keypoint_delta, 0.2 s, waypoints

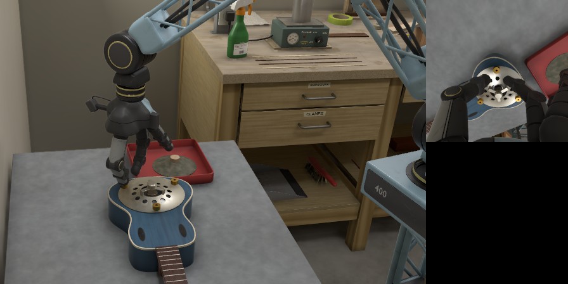R -137 674 1132, -1 100 -1, 40 1 91, 27, tips 0 -26 176, 30 124 157, 0 24 178, -30 125 157. Camera 780, 3 46 89, 100 -7 0

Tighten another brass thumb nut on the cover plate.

R494496502518500499483500498t500501500i500500500m500501500r500500500
